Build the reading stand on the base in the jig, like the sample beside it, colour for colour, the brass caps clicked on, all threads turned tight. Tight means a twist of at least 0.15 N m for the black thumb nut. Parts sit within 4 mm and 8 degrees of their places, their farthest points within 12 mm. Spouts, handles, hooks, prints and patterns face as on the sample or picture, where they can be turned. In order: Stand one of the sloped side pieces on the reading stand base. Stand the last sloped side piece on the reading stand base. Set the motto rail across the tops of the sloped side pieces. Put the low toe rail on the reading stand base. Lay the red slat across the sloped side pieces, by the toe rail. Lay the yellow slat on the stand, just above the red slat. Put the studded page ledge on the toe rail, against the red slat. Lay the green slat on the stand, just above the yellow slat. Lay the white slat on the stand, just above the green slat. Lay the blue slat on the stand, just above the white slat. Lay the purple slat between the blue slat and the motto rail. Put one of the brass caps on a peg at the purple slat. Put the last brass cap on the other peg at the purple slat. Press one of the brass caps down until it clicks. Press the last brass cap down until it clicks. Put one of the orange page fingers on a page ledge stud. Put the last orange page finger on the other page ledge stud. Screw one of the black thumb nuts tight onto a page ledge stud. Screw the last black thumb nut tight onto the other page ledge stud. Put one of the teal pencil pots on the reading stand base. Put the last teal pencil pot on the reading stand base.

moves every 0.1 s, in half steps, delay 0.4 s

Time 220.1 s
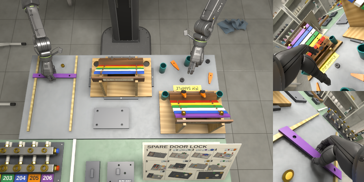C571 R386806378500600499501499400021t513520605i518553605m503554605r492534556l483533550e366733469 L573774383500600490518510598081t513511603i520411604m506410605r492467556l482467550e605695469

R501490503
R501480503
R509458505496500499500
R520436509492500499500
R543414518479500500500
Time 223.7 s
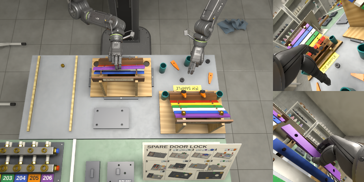C571 R482752368501573432501432427020t514522605i517554604m502554605r492534556l483533550e423761459 L574774383500600490518510598081t513511603i520411604m506410605r492467556l482467550e605695469

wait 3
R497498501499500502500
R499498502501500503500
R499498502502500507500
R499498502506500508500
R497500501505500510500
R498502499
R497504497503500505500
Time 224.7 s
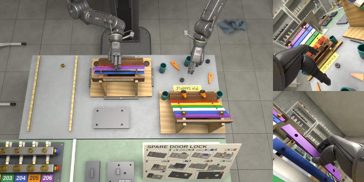C571 R481752368501573432502432427020t514522605i517554604m502554605r492534556l483533550e423761459 L574774383500600490518510598081t513511603i520411604m506410605r492467556l482467550e605695469

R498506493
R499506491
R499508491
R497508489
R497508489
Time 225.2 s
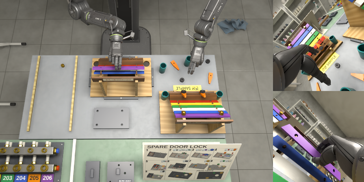C571 R481753368497575434505434425020t514522605i517554604m502554605r492534556l483533550e423760457 L574774383500600490518510598081t513511603i520411604m506410605r492467556l482467550e605695469

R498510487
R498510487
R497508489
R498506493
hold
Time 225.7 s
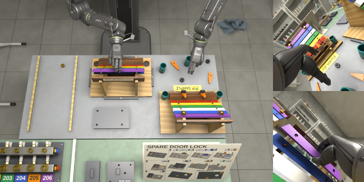C571 R481755365497575434506435425020t514522605i517554604m502554605r492534556l483533550e424760456 L574774383500600490518510598081t513511603i520411604m506410605r492467556l482467550e605695469

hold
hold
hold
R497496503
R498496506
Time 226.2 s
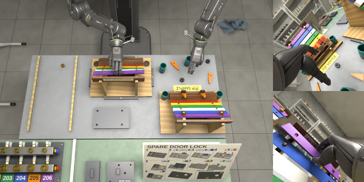C571 R482756363497575434506435425020t513521605i517554604m502554605r492534556l483533550e424760456 L574774383500600490518510598081t513511603i520411604m506410605r492467556l482467550e605695469

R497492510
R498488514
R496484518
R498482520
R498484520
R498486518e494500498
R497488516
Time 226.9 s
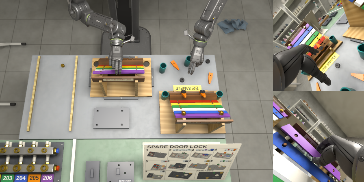C571 R481755365497575434506435425020t513521605i517554604m502554605r492534556l483533550e424760456 L574774383500600490518510598081t513511603i520411604m506410605r492467556l482467550e605695469

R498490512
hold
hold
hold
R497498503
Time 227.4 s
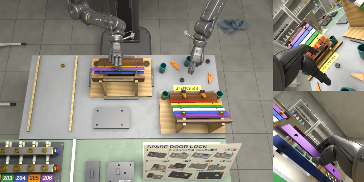C571 R481752368497575434506435425020t513521605i517554604m502554605r492534556l483533550e423760457 L574774383500600490518510598081t513511603i520411604m506410605r492467556l482467550e605695469

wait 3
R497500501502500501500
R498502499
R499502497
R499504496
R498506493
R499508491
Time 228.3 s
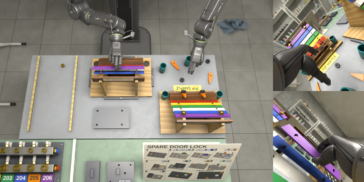C571 R481752368497575435506435424020t513521605i517554604m502554605r492534556l483533550e423760457 L574774383500600490518510598081t513511603i520411604m506410605r492467556l482467550e605695469

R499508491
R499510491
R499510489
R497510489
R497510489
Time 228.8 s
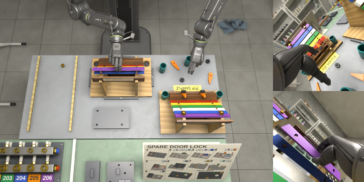C571 R481753367496576435506435424020t513521605i517554604m502554605r492534556l483533550e423760456 L574774383500600490518510598081t513511603i520411604m506410605r492467556l482467550e605695469

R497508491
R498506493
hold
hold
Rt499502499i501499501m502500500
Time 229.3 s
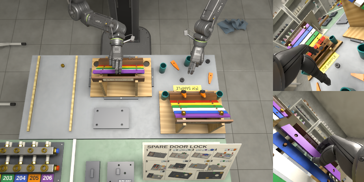C571 R482756364496576435506435424020t513521605i517554604m502554605r492534556l483533550e424760456 L574774383500600490518510598081t513511603i520411604m506410605r492467556l482467550e605695469

Rt499504499i501496501
Rt499505499i501492500m503500500
Rt499508499m502499500
Rt499507499i500494499m501499500
R498500499t500502500i500498500m499500500
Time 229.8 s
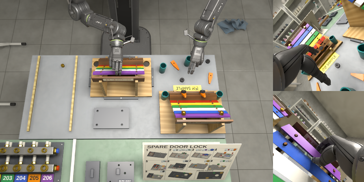C571 R482756363496576435506435424021t513521605i517555605m503555605r492534556l483533550e424760455 L574774383500600490518510598081t513511603i520411604m506410605r492467556l482467550e605695469

R498502499t500499500i499501500
Rt500498500i499502500m499502500
R497500501t500498500i499502499m499503500
R497496503t500497500i500503499
R498492508t500494500i500507500m500506500
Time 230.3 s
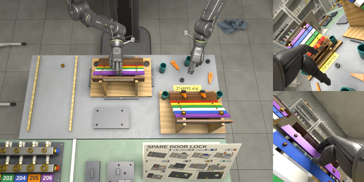C571 R482756363496576435506435424024t513520605i518556607m504556606r492534556l483533550e424759455 L574774383500600490518510598081t513511603i520411604m506410605r492467556l482467550e605695469

R499482516t500493500i501507500
R496472526t500497500m501504500
R479470540502500501500t500500499i502502499
R455474549506498502500t500502500
R421492551511498504500i501500500e428506528
R395510547516496503500e403500534
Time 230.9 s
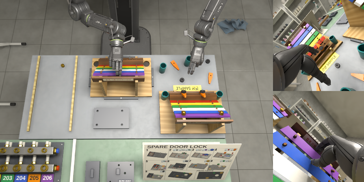C571 R482756364496576435506435424035t513514605i518562606m504562606r492534556l483533550e424760455 L574774383500600490518510598081t513511603i520411604m506410605r492467556l482467550e605695469

R375530542522494503500e385492539
R365540537527494502500e375482542
R361548534530492503500
R360552531530492503500
R361554529530492503500
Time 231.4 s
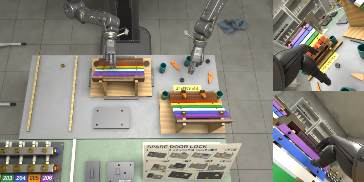C571 R472753372496579439508439421036t513515605i520564606m505563606r492534556l483533550e415761460 L574774383500600490518510598081t513511603i520411604m506410605r492467556l482467550e605695469

R359556527530492503500
R360558525530492503500
R361560523530492503500e389418540
R361560521529492501500
R361562521529490501500
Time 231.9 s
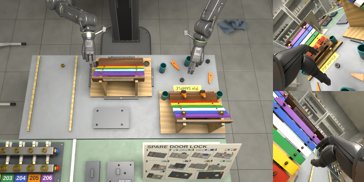C571 R446762379497589454513455412036t513515605i520564606m505563606r492534556l483533550e390756469 L574774383500600490518510598081t513511603i520411604m506410605r492467556l482467550e605695469

R361564521532490500500
R361564521532490500500
R364566520530492499500
R366566518530492499500
R373564518525494500500
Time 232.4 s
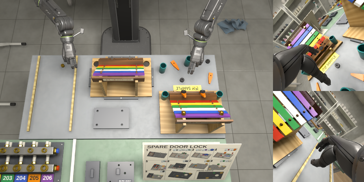C571 R419775383498596473520474405036t513515605i520564606m505563606r492534556l483533550e369740477 L573774383500600490518510598081t513511603i520411604m506410605r492467556l482467550e605695469

R383562518521494500500
R403558515515496500500
R427550511
R453540508
R477528505502500501500
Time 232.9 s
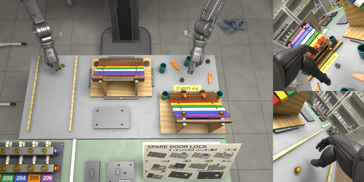C571 R393789387500600493526494404036t513515605i520564606m505563606r492534556l483533550e359725479 L573774383500600490518510598081t513511603i520411604m506410605r492467556l482467550e605695469

hold
hold
R499502502
hold
hold
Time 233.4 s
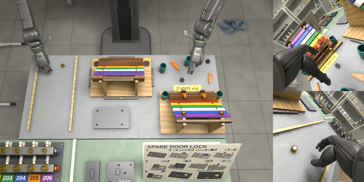C571 R379798389500600500528500404036t513515605i520564606m505563606r492534556l483533550e358723478 L573774383500600490519510598081t513511603i520411604m506410605r492467556l482467550e605695469

hold
hold
hold
R504498501
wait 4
R509498505t500504499i500497499m500498499r500500499
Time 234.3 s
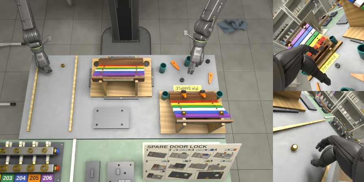C571 R379799389500600500528500404036t513515605i520564606m505563606r492534556l483533550e358724478 L573774383500600490518510598081t513511603i520411604m506410605r492467556l482467550e605695469

R518496510t500513497i500493498m500494498r500500498l500500499
R534494517t500504499i500497499m500498499r500500499l499500500
R551492525t500511498i499494500m500494499r500500498l500500499
R562492530t499495501i500502501m501501501r500500501l500500501
R566492531499502497500
R559498527
